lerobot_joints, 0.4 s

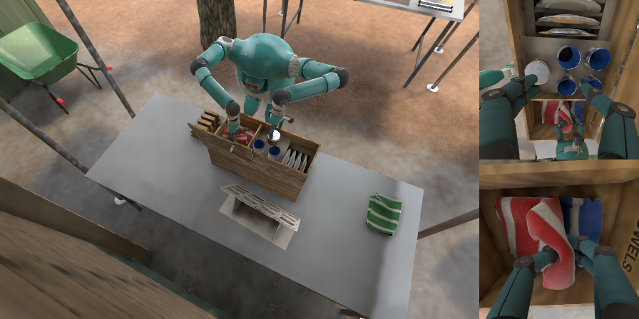R joints 128 31 -97 76 113 -76 70, 521 40 203, 2 0 -100, 100 -5 2, 1, tips 0 -1 144, 12 16 147, -12 18 145. L joints 142 80 -104 103 -64 87 44, 483 255 331, 6 0 -100, 100 -6 6, 66, tips 0 43 146, 12 -41 146, -12 -41 147. Torso joints 424. Base. Camera 1230 444 1382, -43 -23 -87, -42 91 -3
{"right_j1.pos": 128.1, "right_j2.pos": 30.6, "right_j3.pos": -97.1, "right_j4.pos": 76.3, "right_j5.pos": 112.9, "right_j6.pos": -76.3, "right_j7.pos": 70.4, "right_grip.pos": 0, "right_thumb_x.pos": 0.0, "right_thumb_y.pos": -0.9, "right_thumb_z.pos": 144.4, "right_index_x.pos": 11.5, "right_index_y.pos": 15.6, "right_index_z.pos": 146.9, "right_middle_x.pos": -11.5, "right_middle_y.pos": 17.9, "right_middle_z.pos": 145.3, "left_j1.pos": 142.2, "left_j2.pos": 80.0, "left_j3.pos": -104.5, "left_j4.pos": 103.0, "left_j5.pos": -64.1, "left_j6.pos": 86.6, "left_j7.pos": 43.6, "left_grip.pos": 53, "left_thumb_x.pos": 0.0, "left_thumb_y.pos": 42.6, "left_thumb_z.pos": 145.6, "left_index_x.pos": 11.5, "left_index_y.pos": -40.8, "left_index_z.pos": 146.5, "left_middle_x.pos": -11.5, "left_middle_y.pos": -41.0, "left_middle_z.pos": 146.8, "t1.pos": 424.4, "forward.pos": 0.0, "left.pos": 0.0, "turn_left.pos": 0.0}

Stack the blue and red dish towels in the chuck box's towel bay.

{"right_j1.pos": 127.2, "right_j2.pos": 30.1, "right_j3.pos": -97.3, "right_j4.pos": 75.4, "right_j5.pos": 112.1, "right_j6.pos": -75.6, "right_j7.pos": 70.0, "right_grip.pos": 0, "right_thumb_x.pos": 0.0, "right_thumb_y.pos": 12.6, "right_thumb_z.pos": 137.1, "right_index_x.pos": 11.5, "right_index_y.pos": 2.2, "right_index_z.pos": 142.2, "right_middle_x.pos": -11.5, "right_middle_y.pos": 9.9, "right_middle_z.pos": 142.7, "left_j1.pos": 142.2, "left_j2.pos": 80.0, "left_j3.pos": -104.4, "left_j4.pos": 102.9, "left_j5.pos": -64.1, "left_j6.pos": 86.7, "left_j7.pos": 43.5, "left_grip.pos": 53, "left_thumb_x.pos": 0.0, "left_thumb_y.pos": 42.7, "left_thumb_z.pos": 145.8, "left_index_x.pos": 11.5, "left_index_y.pos": -41.4, "left_index_z.pos": 147.0, "left_middle_x.pos": -11.5, "left_middle_y.pos": -41.2, "left_middle_z.pos": 146.8, "t1.pos": 424.5, "forward.pos": 0.1, "left.pos": 0.0, "turn_left.pos": 0.0}
